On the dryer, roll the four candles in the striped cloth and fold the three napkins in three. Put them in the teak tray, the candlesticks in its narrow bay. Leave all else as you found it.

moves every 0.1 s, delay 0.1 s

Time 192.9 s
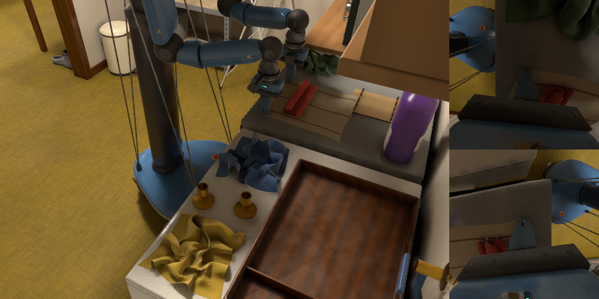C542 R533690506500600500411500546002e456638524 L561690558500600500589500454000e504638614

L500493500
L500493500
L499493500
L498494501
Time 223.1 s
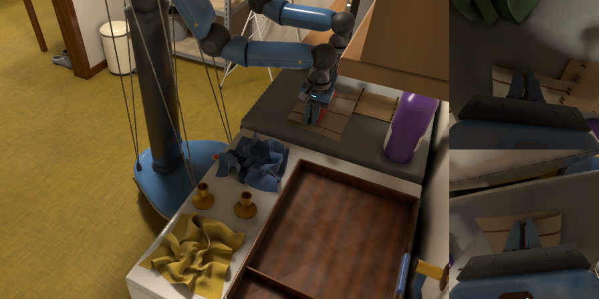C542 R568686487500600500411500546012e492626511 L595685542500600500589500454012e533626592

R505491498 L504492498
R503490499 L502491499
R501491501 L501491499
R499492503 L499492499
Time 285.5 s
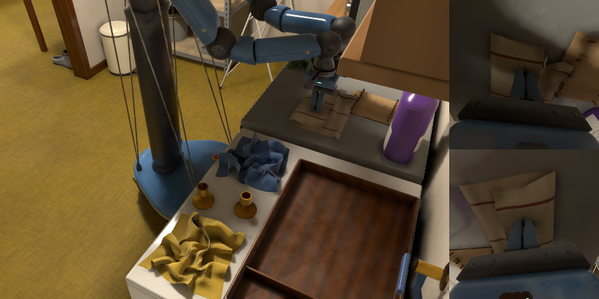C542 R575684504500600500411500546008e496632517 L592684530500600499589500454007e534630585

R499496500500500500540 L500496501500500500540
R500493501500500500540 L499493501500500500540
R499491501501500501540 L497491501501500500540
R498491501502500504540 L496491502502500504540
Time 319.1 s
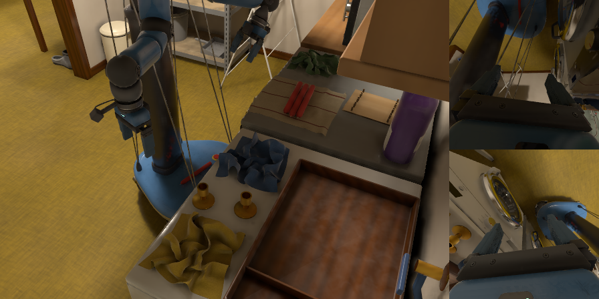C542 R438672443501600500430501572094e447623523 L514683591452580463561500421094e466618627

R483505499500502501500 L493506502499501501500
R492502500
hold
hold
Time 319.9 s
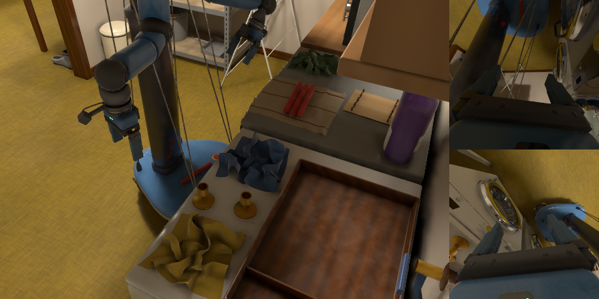C542 R432674443500600500432500574094e447623521 L512685592451579463561500421094e464617627

L505503510506498492460
L506505512508497490500
L505507514510497489460
L503509514510497489473
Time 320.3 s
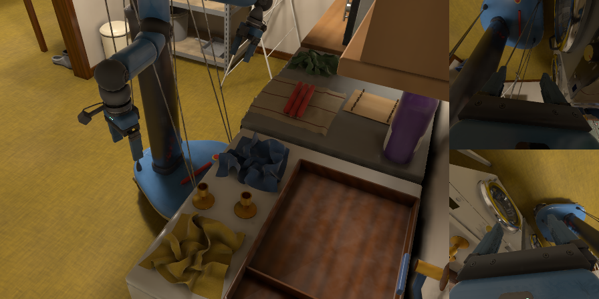C542 R432674443500600500432500574094e447623521 L514687596463588470564500423064e460616628

L500510513510497488500
L498511511510496488500
L495513509509497490500
L492515508508498491500
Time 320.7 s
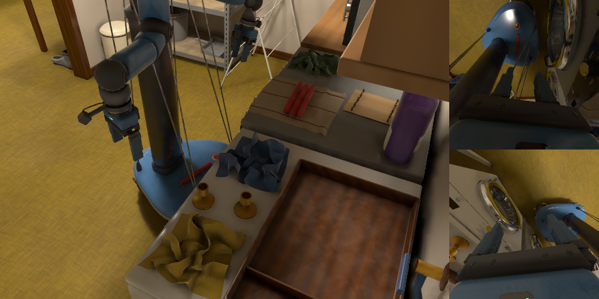C542 R432674443500600500432500574094e447623521 L514691602480596482567500426044e453612634

L489518510508498491500
L487520511508497492500
L487519511507498493500
L488518510506498493500
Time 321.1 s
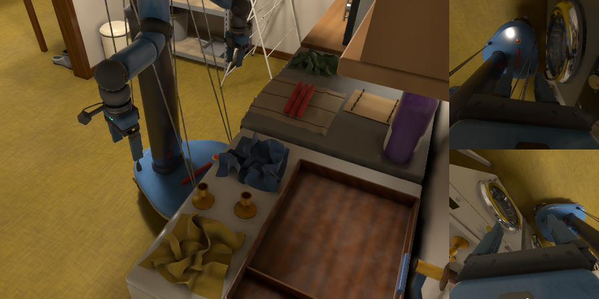C542 R432674443500600500432500574094e447623521 L509700606493600494570501429044e453607650

L491514508504499495500
L493509506503499497500
hold
hold
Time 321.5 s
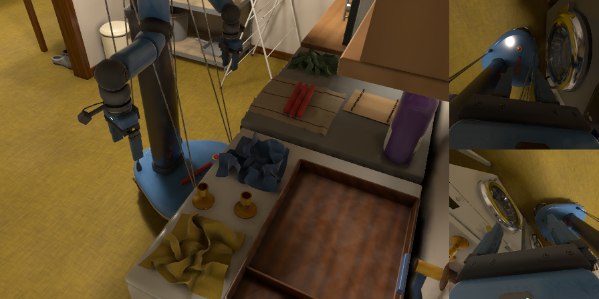C542 R432674443500600500432500574094e447623521 L505705609500600500571500430044e464606665

hold
hold
hold
hold
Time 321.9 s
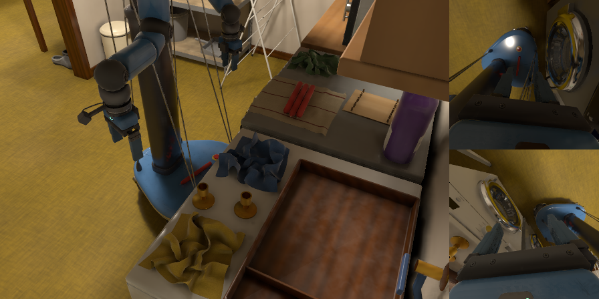C542 R432674443500600500432500574094e447623521 L505705609500600500571500430044e465606665

R500501500 L500502500
R500504500e500505500 L500505500e501505500
R500508500e500509500 L500508500e500509501
R500511500e500512500 L500510500e500512501
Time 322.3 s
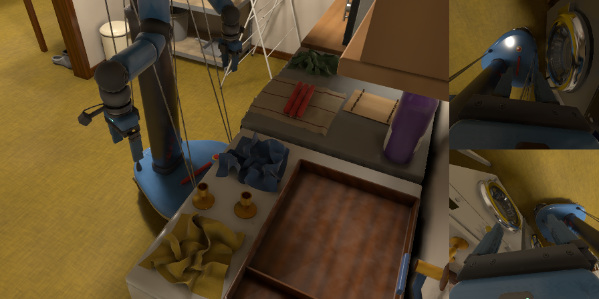C542 R432675443500600500432500574094e447624521 L505706609500600500571500430044e466607665

R500514500e500515500 L500513500e500514500
R500517500e500518500 L500517500e500517500
R500519500e500520500 L500520500e500520500
R500522500e500521500 L500523500e500521500
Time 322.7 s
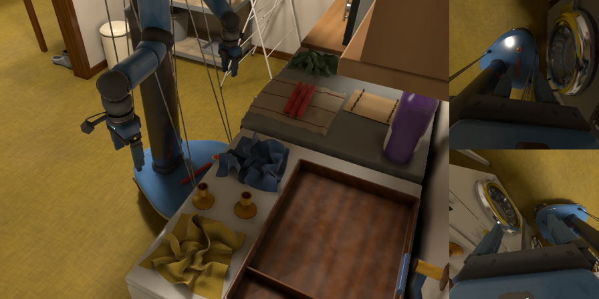C542 R432682443500600500432500574094e447630521 L505713609500600500571500430044e465613665

R500525500e500521501 L500525500e501522499
R500525500e500520501 L500525500e501522499
R500521500e500520500 L500521500e500520500
R500519500e500520500 L500518500e499519501
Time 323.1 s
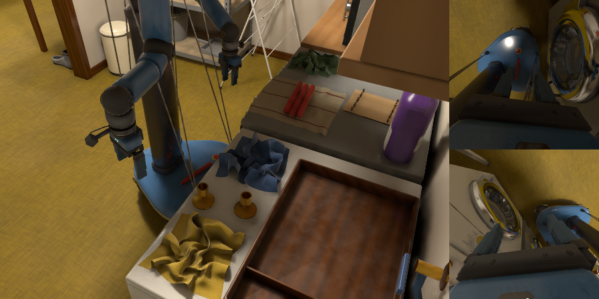C542 R432693443500600500432500574094e447640521 L505724609500600500571500430044e466623665

R500519500e500520500 L500519501e499520501
R500521500e500521500 L500521501e500521500
R500521500e500521500 L500522500e501521500
R500520500e500520500 L500520499e500520500
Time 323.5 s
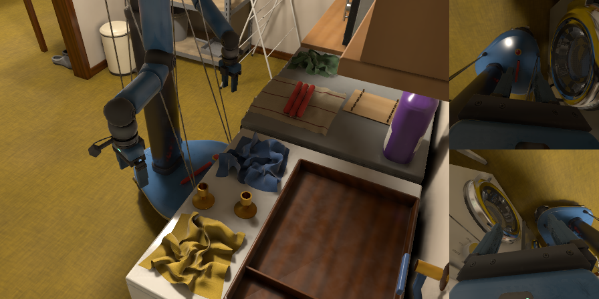C542 R432702443500600500432500574094e447649521 L505733609500600500571500430044e466632665

R500518500e500520500 L500518500e500519501
R500519500e500520500 L500519500e500520501
R500520500e500521500 L500520500e500520500
R500521500e500520500 L500521500e500521500
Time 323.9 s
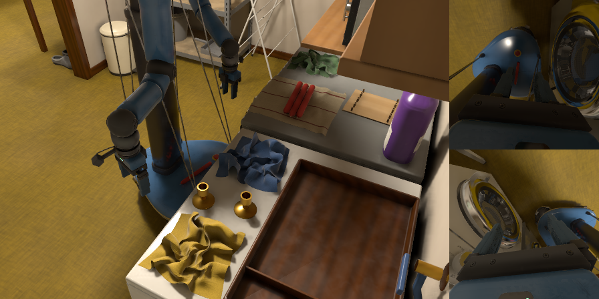C542 R432711443500600500432500574094e447658521 L505742609500600500571500430044e466641665

R500520500e500520500 L500520500e500520500
R500519500e500520500 L500519500e500520500
R500519500e500520500 L500519500e500520501
R500519500e500521500 L500520500e500520501
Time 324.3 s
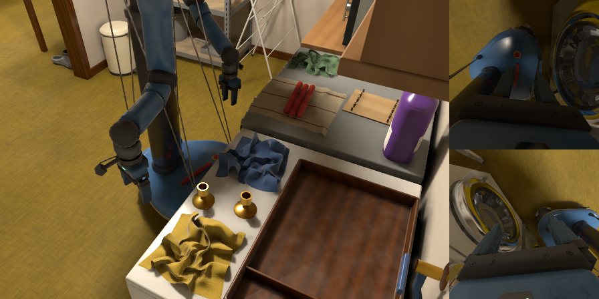C542 R432720443500600500432500574094e447666522 L505751609500600500571500430044e466650665

R500521500e500521500 L500521500e500521500
R500521500e500521500 L500521500e500521500
R500520500e500521500 L500520500e499520500
R500521500e500520500 L500520500e500520500
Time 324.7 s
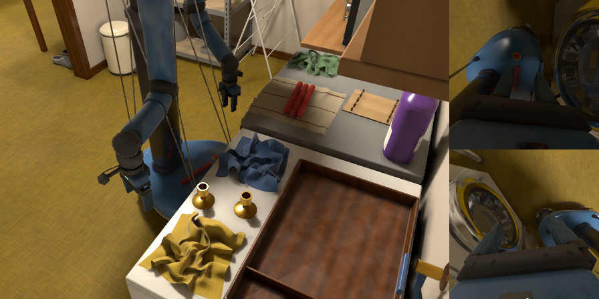C542 R432729443500600500432500574094e447676521 L505760609500600500571500430044e466659665

R500520500e500520500 L500520500e500520500
R500519500e500520500 L500519500e500520500
R500520500e500520500 L500520500e500520500
R500520500e500520500 L500520500e500520500
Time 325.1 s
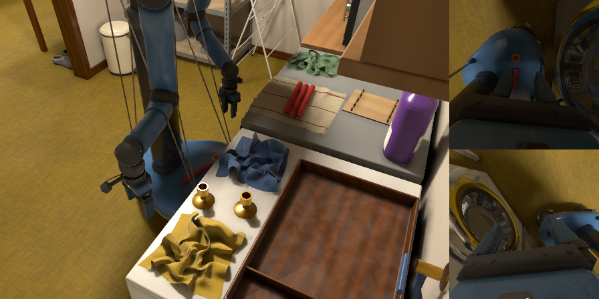C542 R432738443500600500432500574094e447685521 L505769609500600500571500430044e466668665

R500519500e500520500 L500519500e500520501
R500519500e500520500 L500519500e500520501
R500520500e500520500 L500520501e500520500
R500520500e500520500 L500521500e500520500
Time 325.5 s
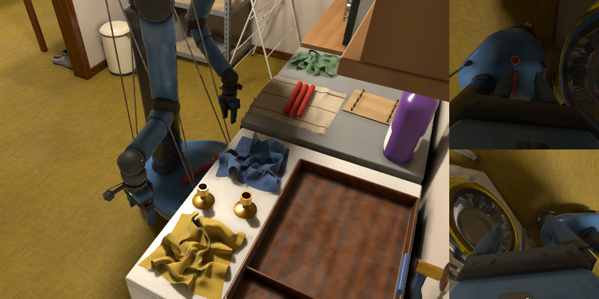C542 R432747443500600500432500574094e447693521 L505778609500600500571500430044e466676665

R500520500e500520500 L500520500e500520500
R500519500e500520500 L500519500e500520500
R500519500e500520500 L500519500e500520500
R500520500e500520500 L500520500e500520500
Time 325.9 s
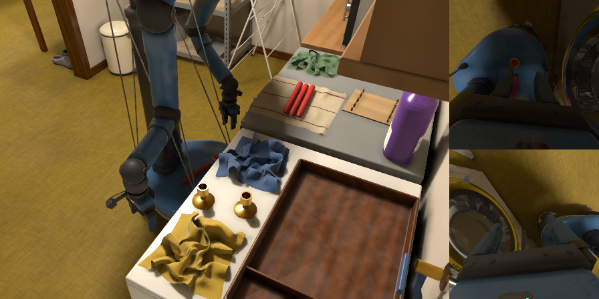C542 R432756443500600500432500574094e447702521 L505787609500600500571500430044e466685665

R500521500e500520500 L500520500e500520500
R500520500e500520500 L500520500e500520500
R500519500e500520500 L500520500e500520500
R500519500e500520500 L500520500e500520500
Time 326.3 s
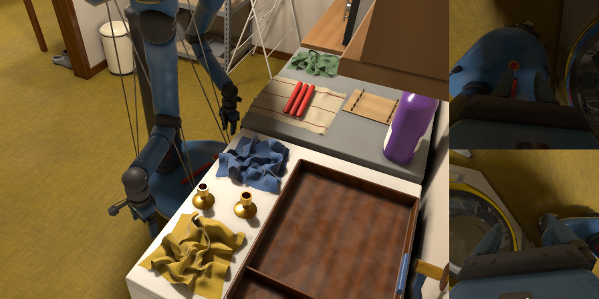C542 R432765443500600500432500574094e447711521 L505796609500600500571500430044e466694665

R500518500e500520500 L500518500e499519501
R500515500e500520500 L500515500e499518502
R500512500e500518500 L500511500e499516502
R500509500e500512500 L500508500e499511501
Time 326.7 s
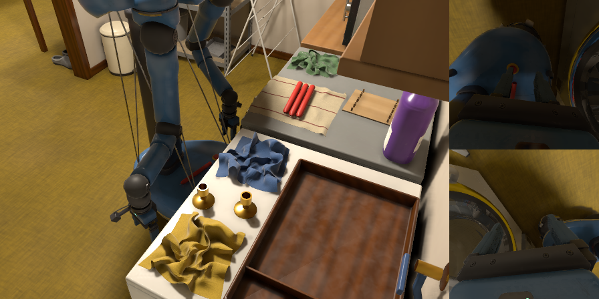C542 R432772443500600499432500574094e447720521 L505803609500600500571500430044e466703665

R500505500e500506500 L500506500e500506500
R500502500
hold
hold
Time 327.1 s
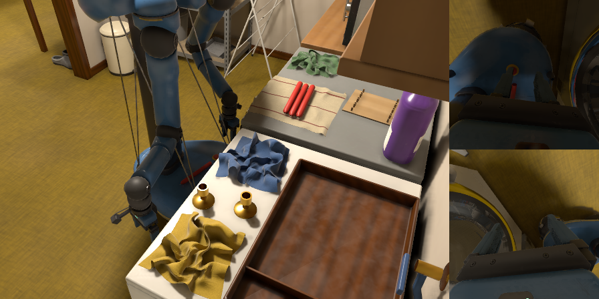C542 R432774443500600500432500574094e447723521 L505805609500600500571500430044e465706666

L497502500499500500494
L492504500499500501500
L487506499498500502500
L484508498497499502500
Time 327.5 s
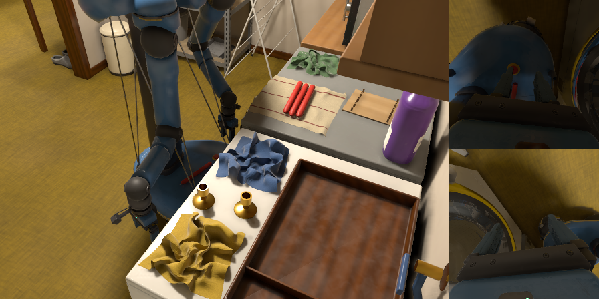C542 R432774443500600500432500574094e447723521 L503806609499600499571500430040e468705667

L484510497497499502500
L485510495497499503500
L486511492496500504500
L487512490495500505500
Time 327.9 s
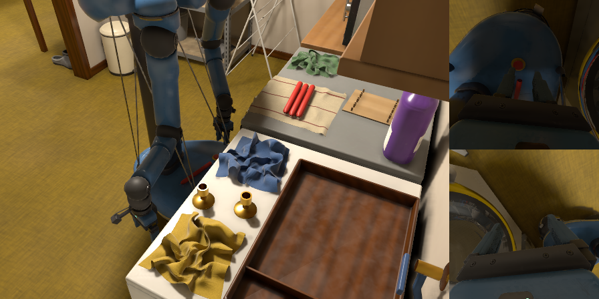C542 R432774443500600500432500574094e447723521 L496810607495600494572499431038e483705674

L488513489495500505500
L488513489495500505500
L488512489494500506500
L488512488494500506500
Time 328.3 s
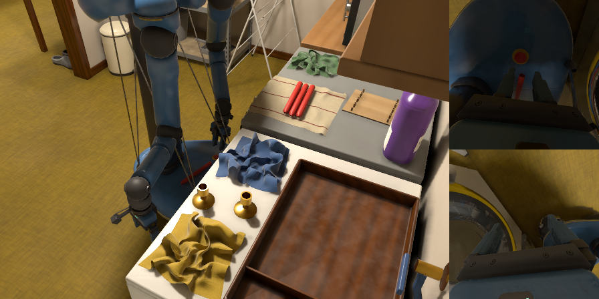C542 R432774443500600500432500574094e447723521 L491816602488598487572500431038e489708672

L488512488494500505500
L488511487494500506500
L488509487494500506500
L488509487493500506500
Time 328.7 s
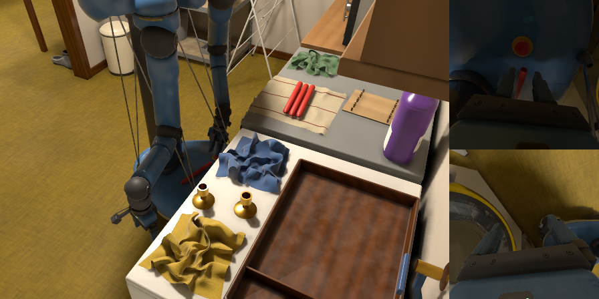C542 R432774443500600500432500574094e447723521 L486821597479595478573500431038e490710668

L488509487493500507500
L488508487493500507500
L488507487494500506500
L489506490495500505500
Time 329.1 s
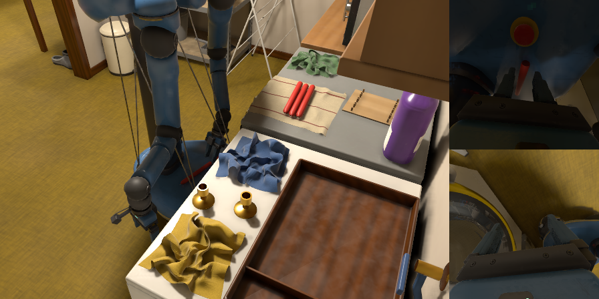C542 R432774443500600500432500574094e447723521 L480825591470590468572500431038e490713664

L493504492496500503500
L495502495498500502500
L497501498499500501500
hold
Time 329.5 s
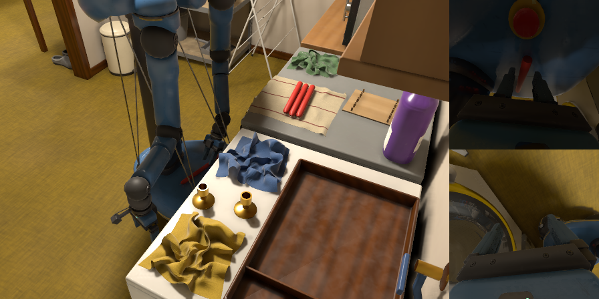C542 R432774443500600500432500574094e447723521 L477827588466587464573500431038e494714661

hold
hold
L498500497499500502500
L495501494497500503500
L492503491495500504500
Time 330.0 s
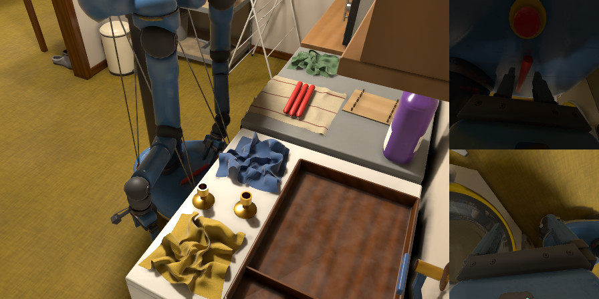C542 R432774443500600500432500574094e447723521 L477827588465586463573500431038e493715660

L489504489494500505500
L487504487494500506500
L487503486494501507500
L486503486494501506500
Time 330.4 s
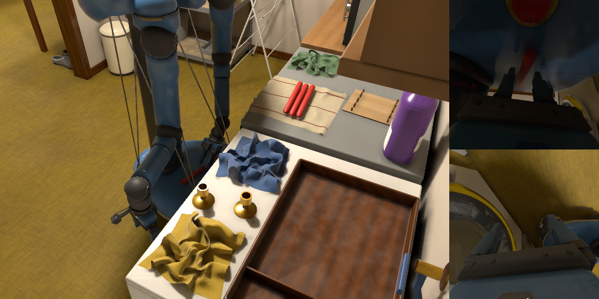C542 R432774443500600500432500574094e447723521 L473828583459580456573499431038e496717656

L485503484494500506500
L484502484494500505500
L485502484494500505500
L488503489496500505500
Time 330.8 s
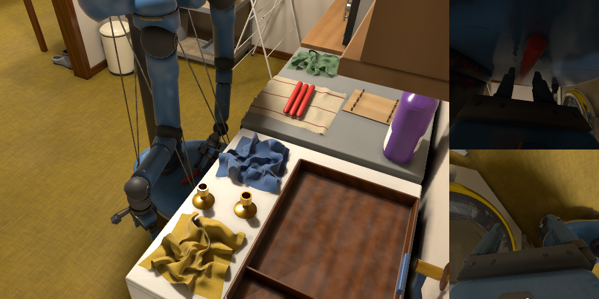C542 R432774443500600500432500574094e447723521 L466830576452572449572499431038e500720648

L493503492496500504500
L497502496
L499502499499500501500
L500501500
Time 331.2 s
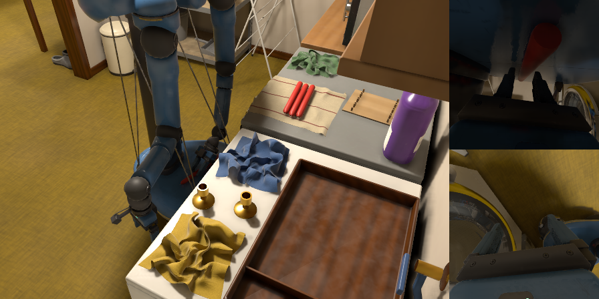C542 R432774443500600500432500574094e447723521 L463831573448566446572499431038e501721641

hold
hold
L500499500500499500494
L500498500
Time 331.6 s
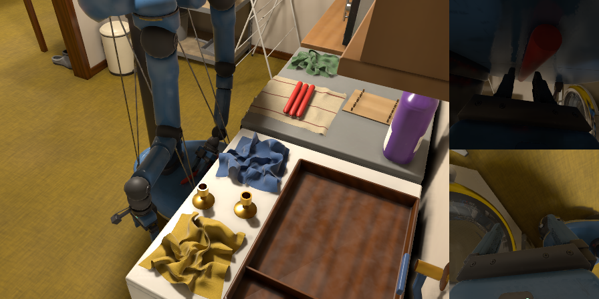C542 R432774443500600500432500574094e447723521 L463831572448566446572500431038e500721640

L500498500
L500499500500500500494
L500499500500501500494
L500500500500501500494
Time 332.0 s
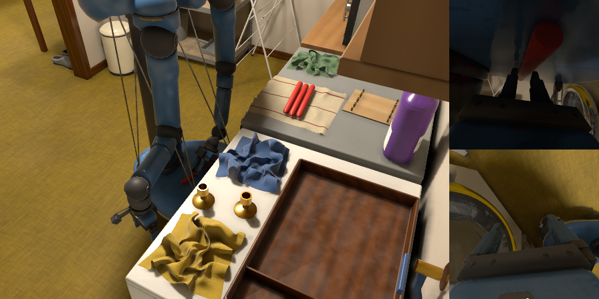C542 R432774443500600500432500574094e447723521 L463831572449566445573500431028e501721641

L500500499500500500494
L500500500500499500494
hold
hold
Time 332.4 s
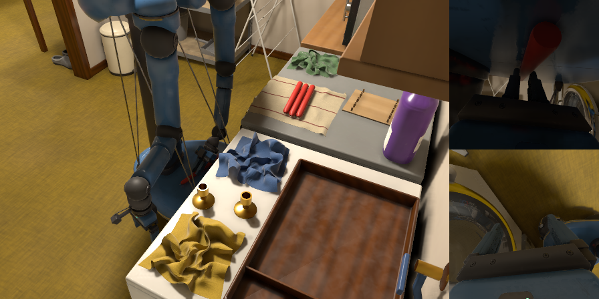C542 R432774443500600500432500574094e447723521 L463831572448566445573500431020e501721641

L500500500500501500494
hold
L500500500500500500500
hold
